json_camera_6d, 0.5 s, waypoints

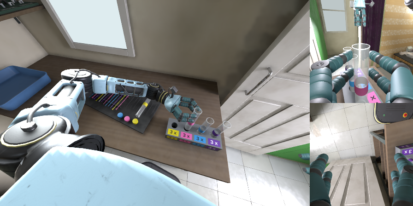R 466 183 255, 0 60 80, -90 -35 26, 112, tips 19 -66 131, 19 66 131, -19 66 131, -19 -66 131. L 164 49 434, 80 49 -36, -61 64 -47, 23, tips 19 19 130, 19 -20 131, -19 -20 131, -19 19 131. Base. Head 26 53. Camera 566, 0 -59 -80
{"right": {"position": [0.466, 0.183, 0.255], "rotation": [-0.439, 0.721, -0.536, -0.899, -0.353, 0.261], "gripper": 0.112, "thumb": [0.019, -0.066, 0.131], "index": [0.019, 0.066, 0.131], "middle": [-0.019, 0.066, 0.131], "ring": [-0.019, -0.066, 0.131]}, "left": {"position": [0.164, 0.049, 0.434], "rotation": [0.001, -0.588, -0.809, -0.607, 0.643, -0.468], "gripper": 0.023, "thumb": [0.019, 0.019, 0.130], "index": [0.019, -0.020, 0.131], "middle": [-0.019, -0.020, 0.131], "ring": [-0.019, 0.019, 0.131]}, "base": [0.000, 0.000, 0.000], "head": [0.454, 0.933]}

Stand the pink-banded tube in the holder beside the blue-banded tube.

{"right": {"position": [0.466, 0.183, 0.256], "rotation": [-0.439, 0.722, -0.535, -0.899, -0.353, 0.261], "gripper": 0.112, "thumb": [0.019, -0.066, 0.131], "index": [0.019, 0.066, 0.131], "middle": [-0.019, 0.066, 0.131], "ring": [-0.019, -0.066, 0.131]}, "left": {"position": [0.165, 0.069, 0.461], "rotation": [-0.007, -0.584, -0.811, -0.602, 0.650, -0.463], "gripper": 0.008, "thumb": [0.019, 0.003, 0.124], "index": [0.019, 0.004, 0.120], "middle": [-0.019, 0.005, 0.120], "ring": [-0.019, -0.004, 0.120]}, "base": [0.000, 0.000, 0.000], "head": [0.454, 0.933]}
